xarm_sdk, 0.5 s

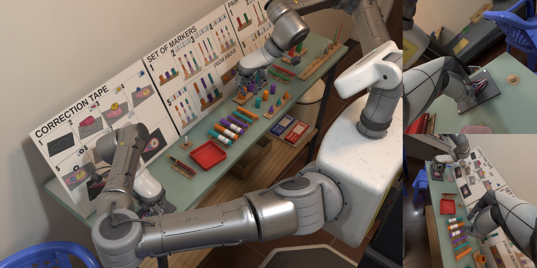R 452 -105 215, 0 0 -100, 70 71 0, 7, tips 16 33 134, 17 67 135, 7 47 80, -11 43 71. L 482 323 24, -3 -5 -100, 100 5 -3, 5, tips 17 -35 123, 18 -66 124, 7 -47 77, -11 -44 69. Base. Camera -103 799 1123, 44 -53 -72, -77 -64 0
right.set_servo_cartesian([452.4, -104.7, 214.8, -180.0, 0.1, 135.2])
right.set_gripper_position(61)
right.move_thumb(15.7, 33.4, 133.9)
right.move_index(16.8, 67.2, 135.3)
right.move_middle(7.1, 46.9, 80.3)
right.move_ring(-10.9, 43.2, 71.4)
left.set_servo_cartesian([482.2, 322.6, 24.2, -178.0, 2.8, 93.2])
left.set_gripper_position(43)
left.move_thumb(17.1, -35.4, 122.7)
left.move_index(18.2, -66.4, 124.4)
left.move_middle(7.2, -47.2, 76.8)
left.move_ring(-10.7, -43.6, 69.2)
base.move(0.0, 0.0, 0.0)

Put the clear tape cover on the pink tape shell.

right.set_servo_cartesian([452.4, -104.6, 214.8, -179.9, 0.2, 135.2])
right.move_thumb(15.9, 33.2, 133.9)
right.move_index(15.9, 67.2, 135.4)
right.move_middle(7.0, 46.8, 80.3)
right.move_ring(-10.9, 43.2, 71.5)
left.set_servo_cartesian([482.1, 322.5, 42.4, -178.0, 2.8, 93.2])
left.set_gripper_position(46)
left.move_thumb(16.7, -34.9, 123.1)
left.move_index(18.2, -65.5, 123.4)
left.move_middle(7.2, -47.2, 79.9)
left.move_ring(-10.6, -43.5, 70.4)
base.move(0.0, 0.1, 0.0)
